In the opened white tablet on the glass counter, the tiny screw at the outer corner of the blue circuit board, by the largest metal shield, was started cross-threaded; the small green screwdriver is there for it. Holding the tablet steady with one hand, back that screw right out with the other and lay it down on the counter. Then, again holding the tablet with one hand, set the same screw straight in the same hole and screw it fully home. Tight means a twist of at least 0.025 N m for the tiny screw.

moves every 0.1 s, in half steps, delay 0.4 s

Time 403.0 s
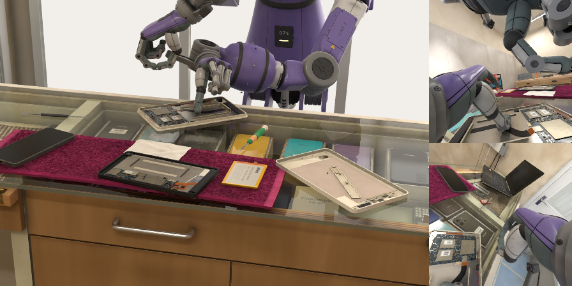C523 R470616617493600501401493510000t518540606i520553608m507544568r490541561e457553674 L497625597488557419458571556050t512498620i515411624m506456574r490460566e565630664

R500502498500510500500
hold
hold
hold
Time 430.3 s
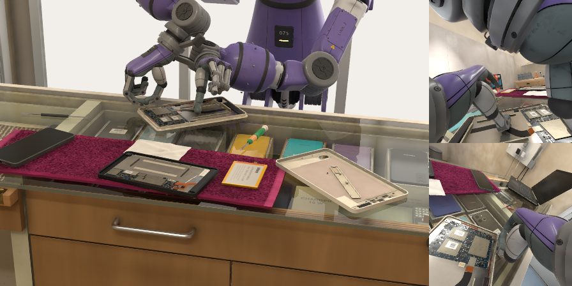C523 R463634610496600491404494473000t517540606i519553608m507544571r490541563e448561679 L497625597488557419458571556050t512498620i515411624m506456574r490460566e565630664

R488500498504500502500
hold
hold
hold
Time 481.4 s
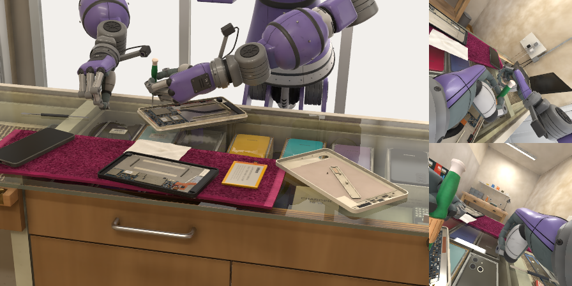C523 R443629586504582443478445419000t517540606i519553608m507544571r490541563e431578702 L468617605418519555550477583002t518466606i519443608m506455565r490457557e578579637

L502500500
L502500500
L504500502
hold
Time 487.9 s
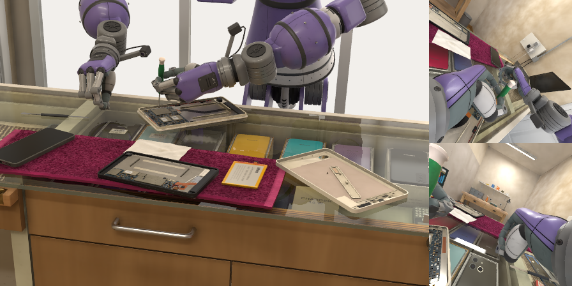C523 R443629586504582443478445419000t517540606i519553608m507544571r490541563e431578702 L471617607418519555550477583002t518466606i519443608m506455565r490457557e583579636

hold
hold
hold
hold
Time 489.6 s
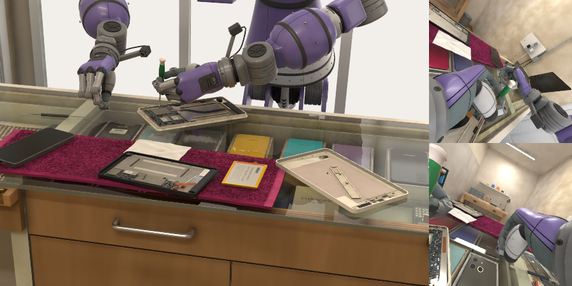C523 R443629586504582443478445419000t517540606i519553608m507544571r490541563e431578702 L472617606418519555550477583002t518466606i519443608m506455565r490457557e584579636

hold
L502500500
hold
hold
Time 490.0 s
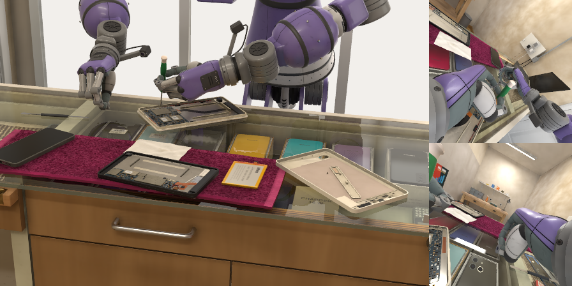C523 R443629586504582443478445419000t517540606i519553608m507544571r490541563e431578702 L473617607418519554550477583002t518466606i519443608m506455565r490457557e585578636

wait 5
L496500498
L492500498
L490500498
L492502498
L496504496
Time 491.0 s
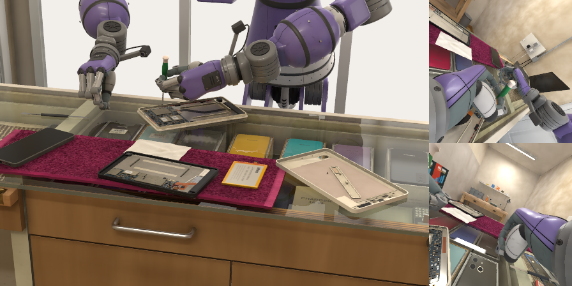C523 R443629586504582443478445419000t517540606i519553608m507544571r490541563e431578702 L473616607418519555550477583002t518466606i519443608m506455565r490457557e586578636

L498504498
L500504500
L500504500
L500502498
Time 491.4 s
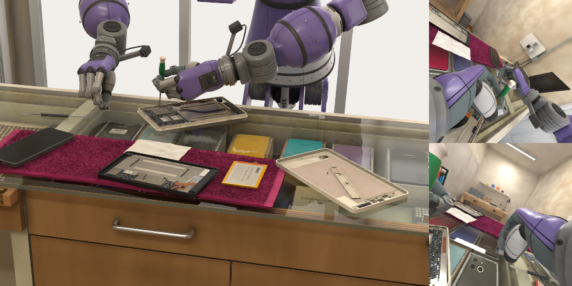C523 R443629586504582443478445419000t517540606i519553608m507544571r490541563e431578702 L472617606418519555551477583002t518466606i519443608m506455565r490457557e584578636

L500500496
hold
L500500496
hold
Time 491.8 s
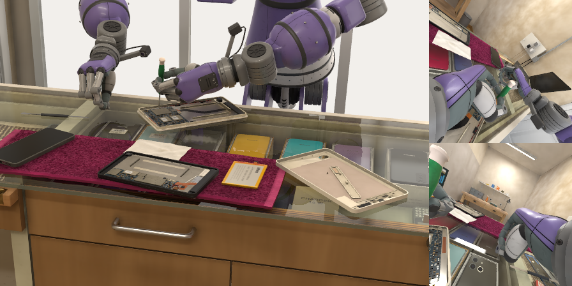C523 R443629586504582443478445419000t517540606i519553608m507544571r490541563e431578702 L472618606418519555550477583002t518466606i519443608m506455565r490457557e583579636

L500500498
hold
L502500498
hold
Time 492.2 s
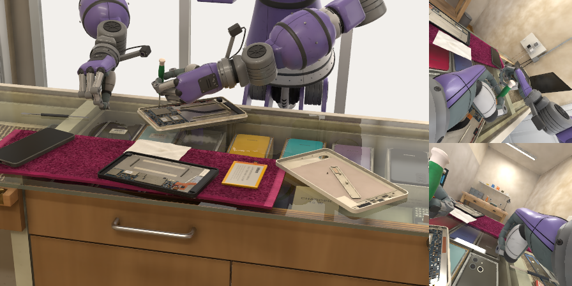C523 R443629586504582443478445419000t517540606i519553608m507544571r490541563e431578702 L472618605418519555550477583002t518466606i519443608m506455565r490457557e583579636

hold
hold
hold
hold
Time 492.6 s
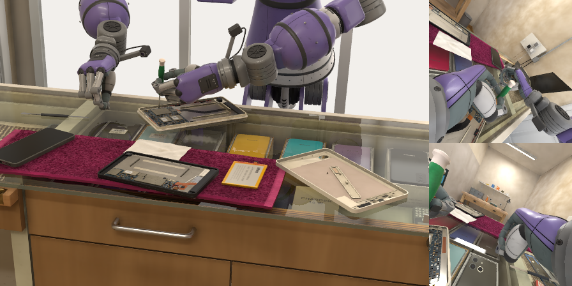C523 R443629586504582443478445419000t517540606i519553608m507544571r490541563e431578702 L472618605418519555550477583002t518466606i519443608m506455565r490457557e582579636

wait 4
L498498500
L496498500
hold
L496500498
L496500496
hold
hold
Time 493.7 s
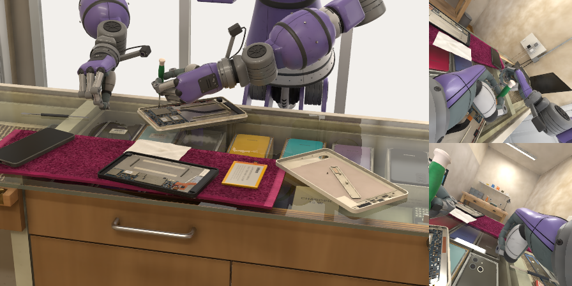C523 R443629586504582443478445419000t517540606i519553608m507544571r490541563e431578702 L471617605418519555550477583002t518466606i519443608m506455565r490457557e582579636

hold
hold
hold
hold
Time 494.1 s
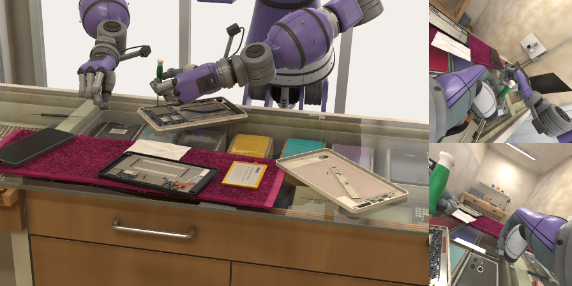C523 R443629586504582443478445419000t517540606i519553608m507544571r490541563e431578702 L471617604418519555550477583002t518466606i519443608m506455565r490457557e581579636

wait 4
L500496500
L502494502
L504496502
L506498502
L508500504
L510500506
L510500504
L508502500
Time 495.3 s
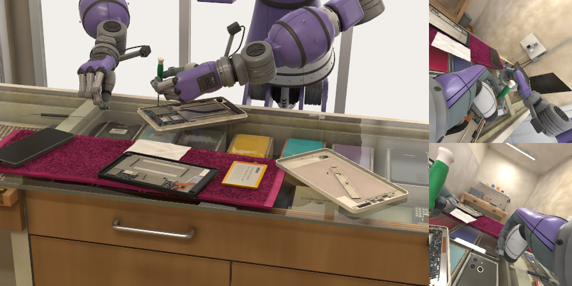C523 R443629586504582443478445419000t517540606i519553608m507544571r490541563e431578702 L471617605418519555550477583002t518466606i519443608m506455565r490457557e582578636

hold
L500504500
hold
L498502500
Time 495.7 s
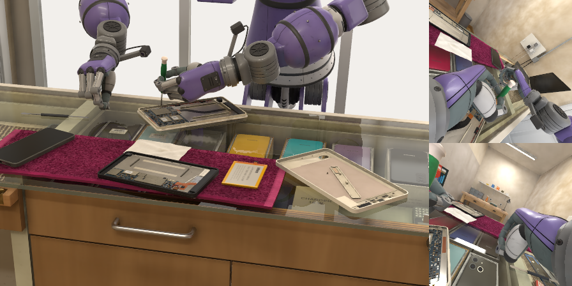C523 R443629586504582443478445419000t517540606i519553608m507544571r490541563e431578702 L473617605418519554550477583002t518466606i519443608m506455565r490457557e584578636

hold
L498502498
L496500498
hold
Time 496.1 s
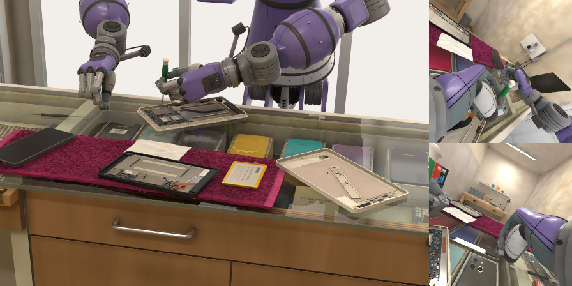C523 R443629586504582443478445419000t517540606i519553608m507544571r490541563e431578702 L473617605418519555550477583002t518466606i519443608m506455565r490457557e585579636

hold
L498500498
hold
L498500498
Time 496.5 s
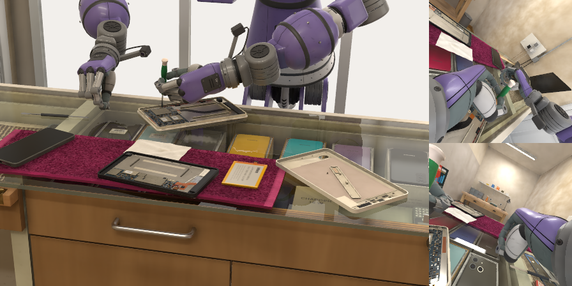C523 R443629586504582443478445419000t517540606i519553608m507544571r490541563e431578702 L473617605418519555550477583002t518466606i519443608m506455565r490457557e584579636

L498500498
hold
hold
hold
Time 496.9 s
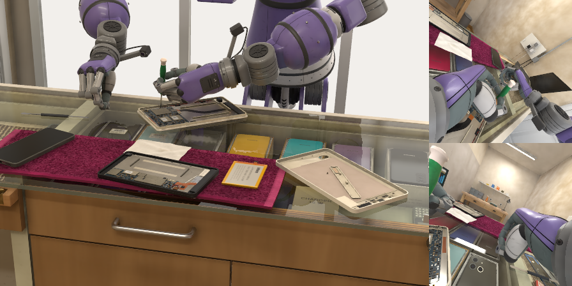C523 R443629586504582443478445419000t517540606i519553608m507544571r490541563e431578702 L472617605418519555550477583002t518466606i519443608m506455565r490457557e583579636

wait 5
L500498500
L500496500
L502496502
L504498504
L506498504
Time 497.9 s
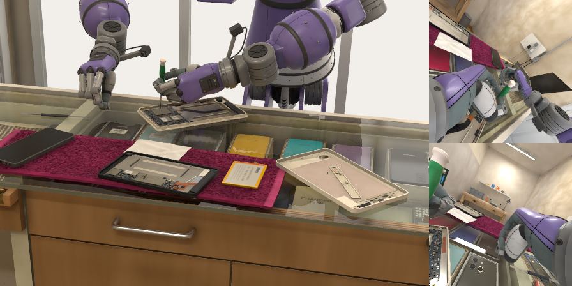C523 R443629586504582443478445419000t517540606i519553608m507544571r490541563e431578702 L472617605418519555550477583002t518466606i519443608m506455565r490457557e583579636

L504500504
L502502504
L500504502
L500504500
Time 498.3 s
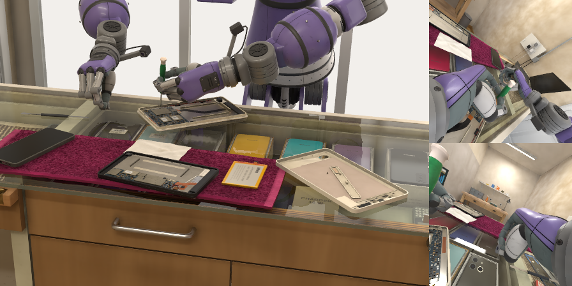C523 R443629586504582443478445419000t517540606i519553608m507544571r490541563e431578702 L472617605418519555550477583002t518466606i519443608m506455565r490457557e584578636

L500504500
hold
L498500500
L496500498
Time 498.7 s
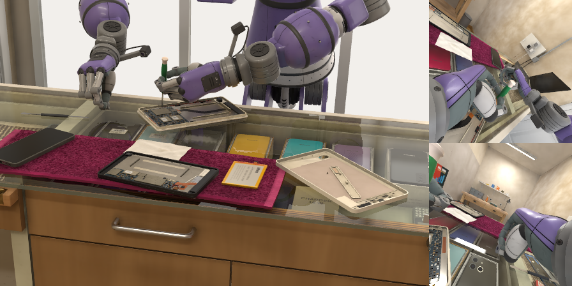C523 R443629586504582443478445419000t517540606i519553608m507544571r490541563e431578702 L473617606418519555550477583002t518466606i519443608m506455565r490457557e585578636

L496500498
L496500498
hold
L498500498
